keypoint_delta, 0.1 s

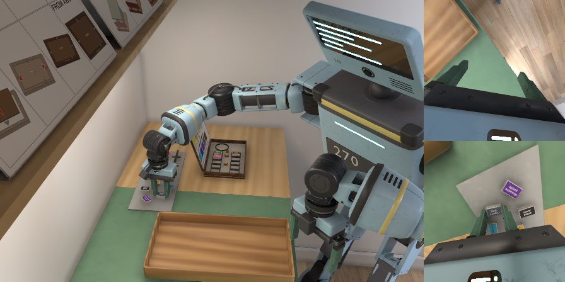R -173 924 1190, 1 100 2, -97 0 25, 31. L 234 705 701, 0 100 0, 56 0 -83, 110. Base. Camera 949, 0 51 86, 100 -1 0

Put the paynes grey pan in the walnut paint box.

R500497500471500508529500492 B500500500
